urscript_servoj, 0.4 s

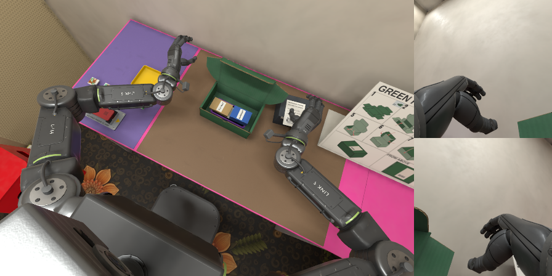R joints 81 58 -100 119 -23 -67 132, 612 -208 1021, 84 21 -50, 54 -38 75, 51, tips 13 6 105, 18 70 105, 3 70 105, -10 71 102, -23 72 92. L joints 63 52 -83 105 -36 -62 144, 656 214 1010, 90 -28 -34, -44 -53 -72, 50, tips 12 -8 105, 17 -71 106, 3 -70 105, -11 -71 102, -23 -72 92. Torso joints 682. Base. Camera 208 -53 1556, 29 12 -95, 44 -90 2
servoj([1.4062, 1.0179, -1.7473, 2.0687, -0.3939, -1.1684, 2.2952]) # right
rq_move(94) # right
set_thumb([0.013, 0.006, 0.105]) # right
set_index([0.018, 0.070, 0.105]) # right
set_middle([0.003, 0.070, 0.105]) # right
set_ring([-0.010, 0.071, 0.102]) # right
set_little([-0.023, 0.072, 0.092]) # right
servoj([1.1027, 0.9099, -1.4435, 1.8315, -0.6276, -1.0746, 2.5089]) # left
rq_move(98) # left
set_thumb([0.012, -0.008, 0.105]) # left
set_index([0.017, -0.071, 0.106]) # left
set_middle([0.003, -0.070, 0.105]) # left
set_ring([-0.011, -0.071, 0.102]) # left
set_little([-0.023, -0.072, 0.092]) # left
set_torso([0.682])
set_base([0.000, 0.000, 0.0000])

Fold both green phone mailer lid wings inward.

servoj([1.2893, 0.9283, -1.6774, 1.9249, -0.5033, -1.2666, 2.5176]) # right
rq_move(107) # right
set_thumb([0.013, 0.008, 0.105]) # right
set_index([0.018, 0.069, 0.105]) # right
set_ring([-0.010, 0.072, 0.102]) # right
set_little([-0.023, 0.073, 0.092]) # right
servoj([1.1020, 0.9102, -1.4437, 1.8321, -0.6288, -1.0750, 2.5097]) # left
rq_move(97) # left
set_middle([0.003, -0.071, 0.105]) # left
